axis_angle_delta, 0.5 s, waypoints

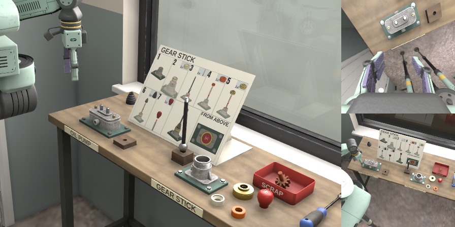R 467 136 206, 1 0 -100, -26 -97 -1, 70. Base. Camera -100 -1219 700, 53 75 -40, 82 -56 5

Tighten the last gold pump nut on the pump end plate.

position: -1.1 -0.2 0.8; rotation: -0.36 0.93 0.06 0.6
base: 0.0 0.0 0.0
